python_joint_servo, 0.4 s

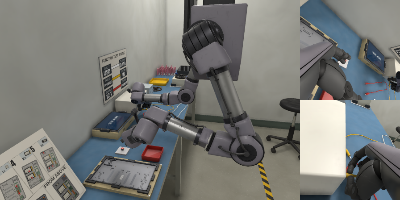R joints 11 3 77 -33 -90 117, 462 -406 839, 24 -4 -97, -37 -93 -6, 0, tips 14 38 108, 21 54 109, 5 45 63, -12 43 56, -28 40 51. L joints -32 11 138 51 -63 63, 310 121 985, 4 -97 -23, -81 -17 57, 96, tips 15 12 123, 26 -105 124, 5 -106 125, -16 -106 122, -40 -102 103. Torso joints 546. Base. Camera 3 915 1440, 27 -90 -35, -96 -28 -3
right.servo_j([0.187, 0.052, 1.343, -0.575, -1.565, 2.043])
right.gripper.move(0.000)
right.move_thumb(0.014, 0.038, 0.108)
right.move_index(0.021, 0.054, 0.109)
right.move_middle(0.005, 0.045, 0.063)
right.move_ring(-0.012, 0.043, 0.056)
right.move_little(-0.028, 0.040, 0.051)
left.servo_j([-0.552, 0.200, 2.401, 0.899, -1.098, 1.102])
left.gripper.move(0.096)
left.move_thumb(0.015, 0.012, 0.123)
left.move_index(0.026, -0.105, 0.124)
left.move_middle(0.005, -0.106, 0.125)
left.move_ring(-0.016, -0.106, 0.122)
left.move_little(-0.040, -0.102, 0.103)
torso.move(0.546)
base.move(0.000, 0.000, 0.000)

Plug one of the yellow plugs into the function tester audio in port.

right.servo_j([0.221, 0.050, 1.301, -0.579, -1.555, 2.049])
right.move_thumb(0.020, 0.056, 0.097)
right.move_index(0.020, 0.035, 0.095)
left.servo_j([-0.544, 0.201, 2.398, 0.899, -1.100, 1.104])
